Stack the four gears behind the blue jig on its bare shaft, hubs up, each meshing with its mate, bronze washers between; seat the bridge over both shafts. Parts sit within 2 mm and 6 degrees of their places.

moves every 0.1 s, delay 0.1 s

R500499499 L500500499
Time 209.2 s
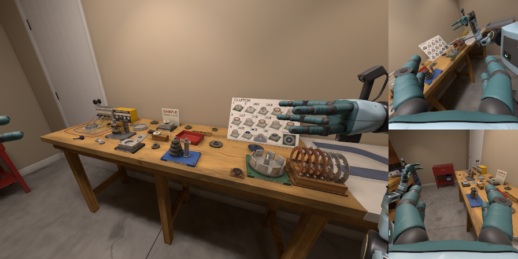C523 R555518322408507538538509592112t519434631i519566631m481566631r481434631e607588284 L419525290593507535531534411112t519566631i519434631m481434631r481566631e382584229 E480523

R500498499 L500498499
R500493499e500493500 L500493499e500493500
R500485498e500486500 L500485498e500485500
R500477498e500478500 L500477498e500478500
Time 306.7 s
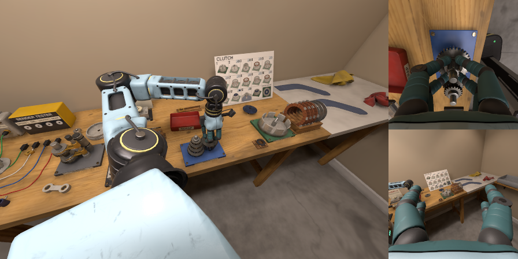C546 R605509195520507598598509480112t519434631i519566631m481566631r481434631e577579137 L517603342500600500528500404006t519511629i519489630m481487630r481513630e440548343 E559546

L499491499t499512502i500488502m500490502r500509502
L499482500t500506501i500493501
L499471500m500497501r500503501
L498464500
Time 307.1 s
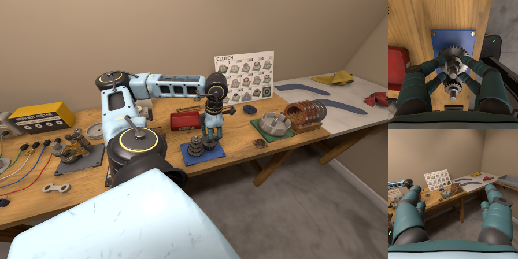C546 R605509195520507598598509480112t519434631i519566631m481566631r481434631e577579137 L517600342500600500528500404027t518522631i519479631m481479631r481521631e440548343 E559546

L496465503501498500500
L493471507503495500500
L489480514506490499500
L485486520509486499500
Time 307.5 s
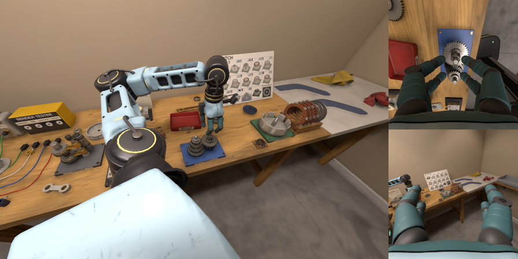C546 R605509195520507598598509480112t519434631i519566631m481566631r481434631e577579137 L516588343501600502531502405028t519522631i519478631m481478631r481522631e440547343 E559546

L481491526510483498500
L479493530511481498500
L477496532512480497500
L477498532512480496500
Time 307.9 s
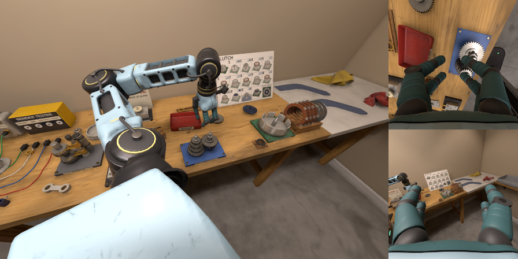C546 R605509195520507598598509480112t519434631i519566631m481566631r481434631e578579137 L510585353501599514550511414028t519522631i519478631m481478631r481522631e435546340 E559546

L477500532512481495500e478496482
L476501532512481495500e480496482
L476502533513481494500e482497482
L476503533513481494500
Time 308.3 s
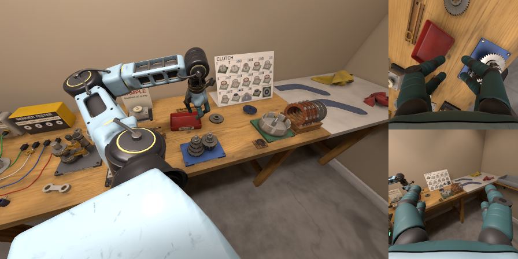C546 R605509195520507598598509480112t519434631i519566631m481566631r481434631e578579137 L502585364502596528569519430028t519522631i519478631m481478631r481522631e428544334 E559546

L476504533512482493500
L476506533512482492500
L477507532512482491500
L477509532512482490500
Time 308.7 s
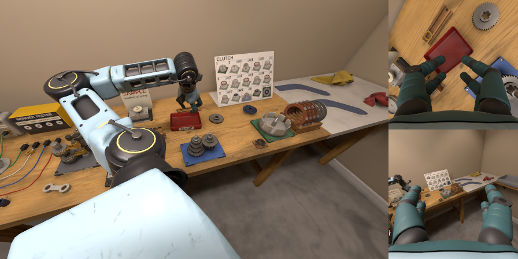C546 R605509195520507598598509480112t519434631i519566631m481566631r481434631e578579137 L494586377502591542584521450028t519522631i519478631m481478631r481522631e422542328 E559546

L478510531512483490500
L478512530512483490500e489501486
L479514529512483489500e491502488
L480517528512484488500e493504490
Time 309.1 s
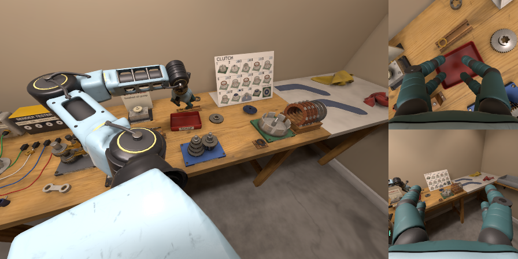C546 R605509195520507598598509480112t519434631i519566631m481566631r481434631e578579137 L487589386503585553594516469028t519522631i519478631m481478631r481522631e418541322 E559546

L482519526512485488500
L484521523512486488500
L488522517510488489500
L491522512508490490500
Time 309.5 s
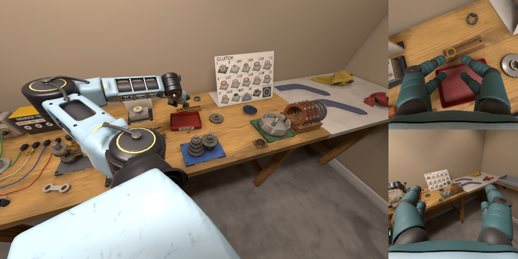C546 R605509195520507598598509480112t519434631i519566631m481566631r481434631e578579137 L480596397503575566599504491028t519522631i519478631m481478631r481522631e416542319 E559546

L495519506506493492500
L497515503504495495500
L499509501
L500504500501499499500
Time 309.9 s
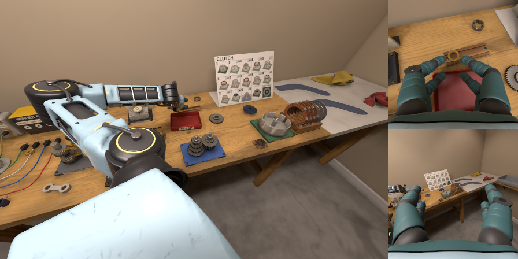C546 R605509195520507598598509480112t519434631i519566631m481566631r481434631e578579137 L479603400503570571600496499028t519522631i519478631m481478631r481522631e416544319 E559546

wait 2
L499500499
L499500500
L499501504497500500500
L500502509493499500500
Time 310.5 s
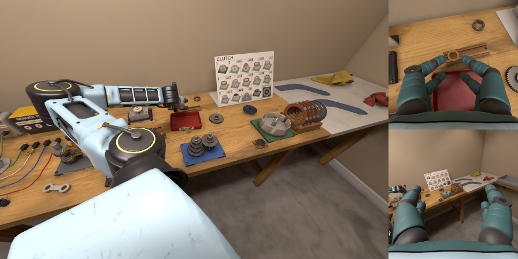C546 R605509195520507598598509480112t519434631i519566631m481566631r481434631e578579137 L479603400503570571600495500028t519522631i519478631m481478631r481522631e416544319 E559546

L500504515488499501500
L501505518484500501500
L501506520480500501500
L502506519478500500500
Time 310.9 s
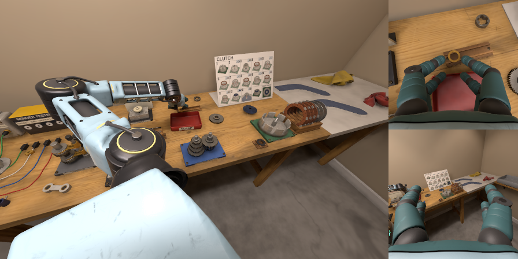C546 R605509195520507598598509480112t519434631i519566631m481566631r481434631e578579137 L479605404502578562600496501028t519522631i519478631m481478631r481522631e419544324 E559546

L502507518477500500500
L502507517476500501500
L501508515476500501500
L502508514476500501500
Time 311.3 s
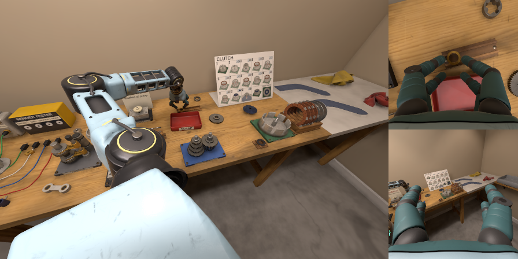C546 R605509195520507598598509480112t519434631i519566631m481566631r481434631e578579137 L479608410502592539600498502028t519522631i519478631m481478631r481522631e427546333 E559546

L501509512477500501500
L501511510479500501500
L500513507483500501500
L500515504488499501500
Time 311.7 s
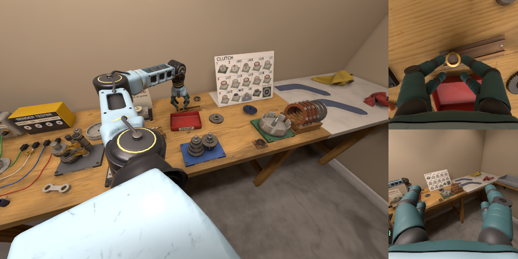C546 R605509195520507598598509480112t519434631i519566631m481566631r481434631e578579137 L480611414501599511600499502028t519522631i519478631m481478631r481522631e440550343 E559546

L499515501493499501500
L499515499
L499510499500500500500
hold
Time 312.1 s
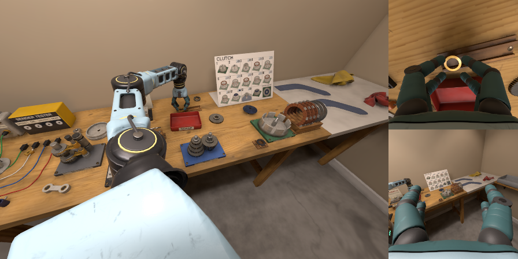C546 R605509195520507598598509480112t519434631i519566631m481566631r481434631e577579136 L480617415500600500600500503028t519522631i519478631m481478631r481522631e447552346 E559546

hold
hold
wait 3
L499500500t500495500i500504500m500505500r500494500
L498501500
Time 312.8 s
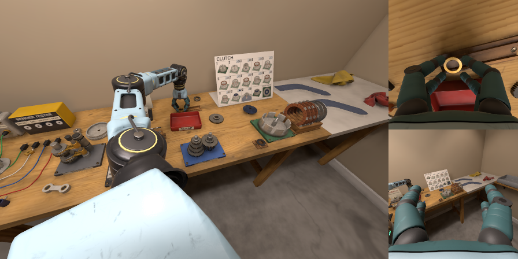C546 R605509195520507598598509480112t519434631i519566631m481566631r481434631e578579137 L480618415500600500600500503028t519522631i519478631m481478631r481522631e447552347 E559546

Lt500495500i500504500m500505500
Lt500495500i500504500m500505500r500494500
Lt500495500i500504500m500505500r500494500
Lt500495500i500504500m500505500r500494500
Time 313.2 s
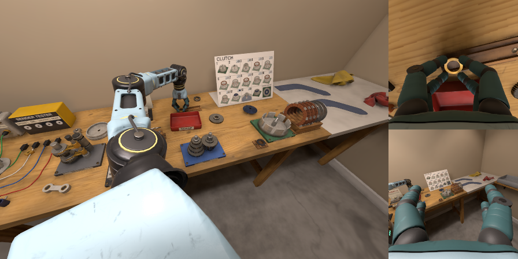C546 R605509195520507598598509480112t519434631i519566631m481566631r481434631e578579137 L480619415500600500600500503018t519516631i519482631m481483631r481516631e447552347 E559546

Lt500495500i500504500m500506500r500494500
Lt500495500i500504501m500506500r500494500
Lt500495500i500504501m500506500r500494500
Lt500498499i500502499m500503499r500497499
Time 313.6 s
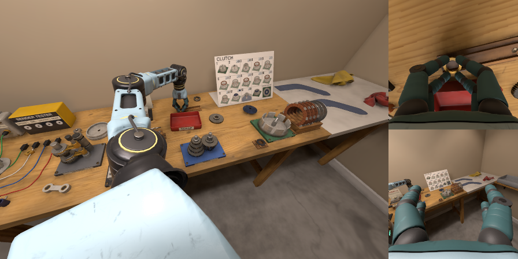C546 R605509195520507598598509480112t519434631i519566631m481566631r481434631e578579137 L480619415500600500600500503010t519511632i519486631m481487632r481510632e447552347 E559546

Lt500495497i500507496m500508496r500493496
Lt500492496i500512495m500513494r500488494
Lt500491496i500514494m500515493r500486493
L499499500t499491496
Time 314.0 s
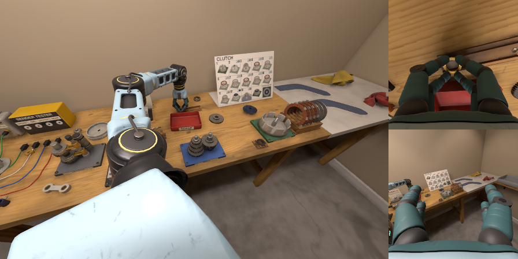C546 R605509195520507598598509480112t519434631i519566631m481566631r481434631e578579137 L480619415500600500600500503009t519511631i519485631m481488632r481509631e447552347 E559546

L499492500
L500482499
L501467496500501499500
L503456491500503499500
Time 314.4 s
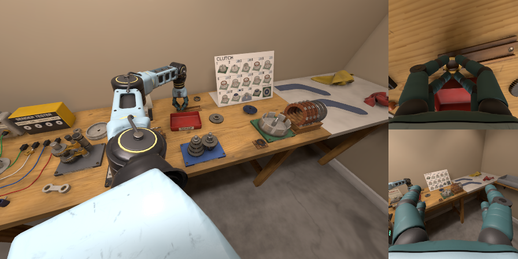C546 R605509195520507598598509480112t519434631i519566631m481566631r481434631e578579136 L480616415500600500600500503009t520511631i519485631m481488631r481509631e447552346 E559546

L507448483500508500500
L511446475500513500500
L516449466499517500500
L519455459499520500500
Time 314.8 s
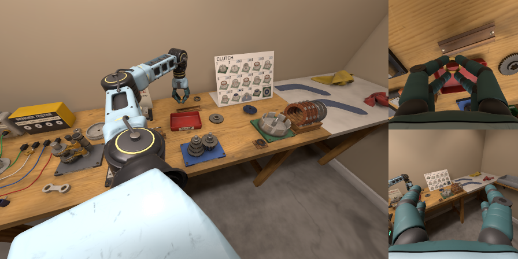C546 R605509195520507598598509480112t519434631i519566631m481566631r481434631e578579137 L483598410501600501600499492009t520511631i519485631m481488631r481509631e443549345 E559546

L521463454499521500500
L523469452499522500500
L524475450499522500500e491501496
L524479449499523500500e493503497
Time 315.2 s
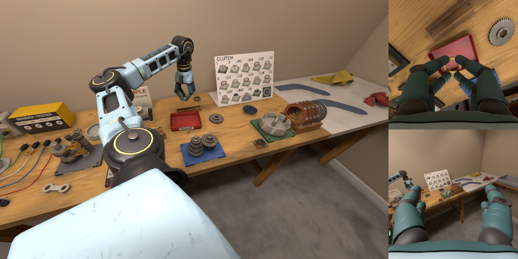C546 R605509195520507598598509480112t519434631i519566631m481566631r481434631e578579137 L490585395500600501595500468009t520511631i519485631m481488631r481509631e438548342 E559546

L525484449499523500500
L524488449499523500500
L524492448498523500500
L524494448498523500500
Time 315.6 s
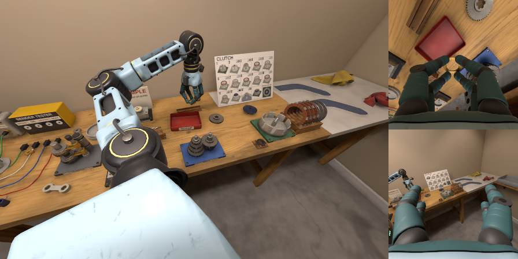C546 R605508195520507598598509480112t519434631i519566631m481566631r481434631e578579137 L499580378500600501583500444009t520511631i519485631m481488631r481509631e436548340 E559546

L524497449499523500500
L524500450499524500500
L523504451499524500500
L522507453498524500500
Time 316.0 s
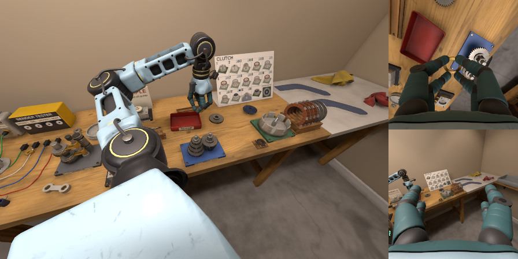C546 R605509195520507598598509480112t519434631i519566631m481566631r481434631e578579137 L506579363500600501567501426009t520511631i519485631m481488631r481509631e436548341 E559546

L521510456498523500500
L519513460499522499500
L515517468499521499500
L510520476499518499500
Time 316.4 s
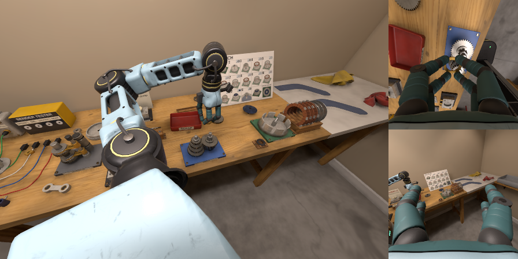C546 R605509195520507598598509480112t519434631i519566631m481566631r481434631e577579137 L514583346500600500542501409009t520511631i519485631m481488631r481509631e440548343 E559546

L505520486499513500500
L502520493499507500500
L500518497t499492497i500512495m500512495r500488495
L499515499t499494497i500510496m500510495r500490495
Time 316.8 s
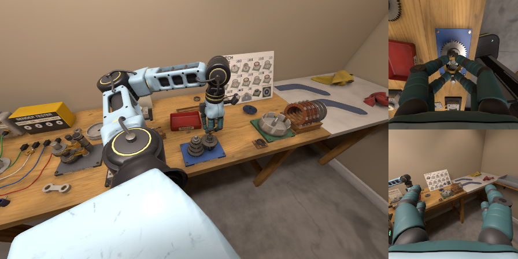C546 R605509195520507598598509480112t519434631i519566631m481566631r481434631e577579137 L516590342500600500529500404009t520511631i519485631m481488631r481509631e441548344 E559546

L499509499
hold
Lm500510496
hold
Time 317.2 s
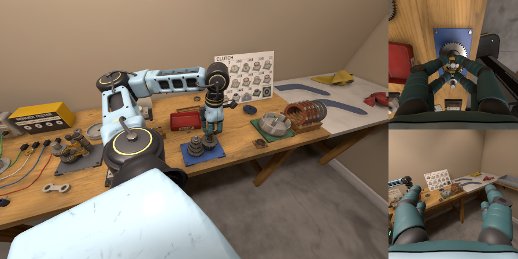C546 R605509195520507598598509480112t519434631i519566631m481566631r481434631e577579137 L516593341500600499528499404009t520511631i519485631m481488631r481509631e441549344 E559546

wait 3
L499501499
L500503499501501500500
L500505499
L499506499
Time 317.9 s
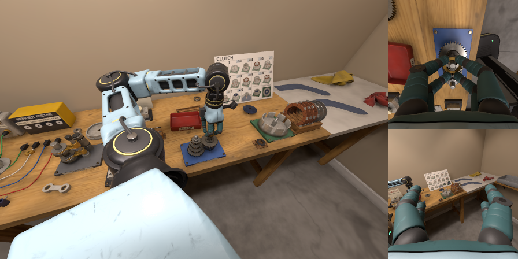C546 R605509195520507598598509480112t519434631i519566631m481566631r481434631e578579137 L517593341500600500528500404009t520511631i519485631m481488631r481509631e441549344 E559546

L499506499
L499506499
L499506499
L499506500
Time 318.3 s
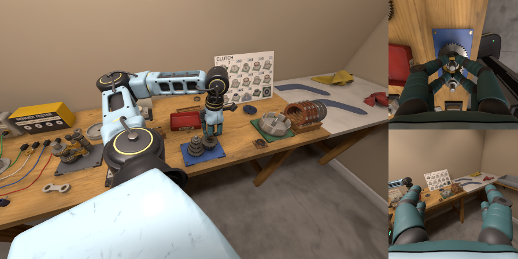C546 R605509195520507598598509480112t519434631i519566631m481566631r481434631e578579137 L517596341500600500528500404009t520511631i519485631m481488631r481509631e441549344 E559546

L499506500
L499506500
L499507500
L499507499
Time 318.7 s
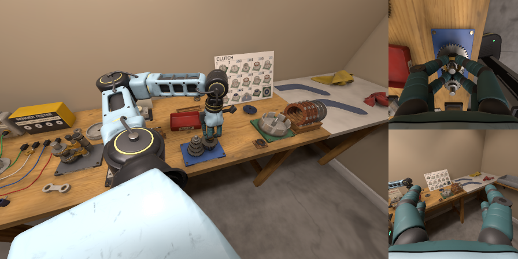C546 R605509195520507598598509480112t519434631i519566631m481566631r481434631e577579137 L517598341500600500528500404009t520511631i519485631m481488631r481509631e440549344 E559546

L499506499
L499506499
L499506500
L499506500
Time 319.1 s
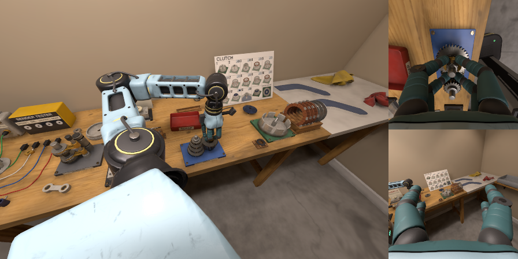C546 R605509195520507598598509480112t519434631i519566631m481566631r481434631e577579137 L517600341500600500528500404009t520511631i519485631m481488631r481509631e440549343 E559546

L499505500
hold
L499500500
hold
hold
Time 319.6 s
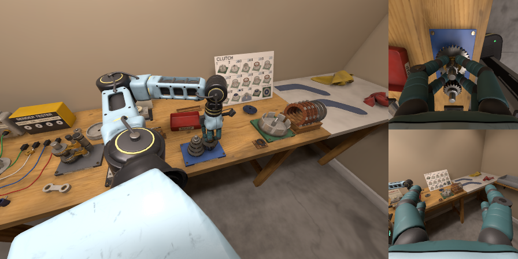C546 R605509195520507598598509480112t519434631i519566631m481566631r481434631e578579137 L517602341500600500528500404009t520511631i519485631m481488631r481509631e440549344 E559546

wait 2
L499499499t499493498i500511496m500511496
L499498499t499496499i500508497m500508497r500493497
Lt499503500i500501499m500499499r500503499
L499497500t499510500i500494500m500491500r500511500
L499491500t499512500i500492500m500489500r500514500
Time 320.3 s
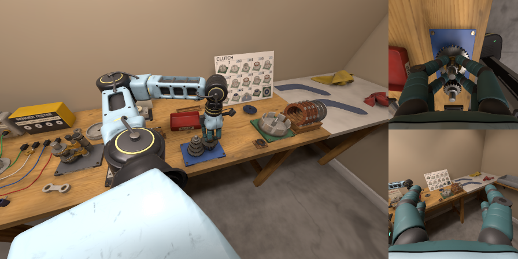C546 R605509195520507598598509480112t519434631i519566631m481566631r481434631e577579137 L517601341500600500528500404010t520511631i519485631m481489631r481509631e440549343 E559546

L499482500i500492500m500490500
L499471499r500506500
L499464500t500501500i500498500
L500465506503498498500m500499500
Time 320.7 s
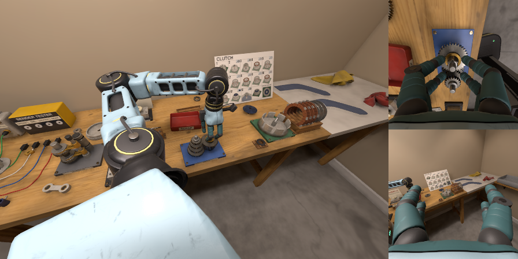C546 R605509195520507598598509480112t519434631i519566631m481566631r481434631e577579137 L517594341500600500528500404029t519523631i519478631m481478631r481522631e440549343 E559546

L502472513507497496500
L504481524511494494500
L506487532515493492500
L507494539517491490500
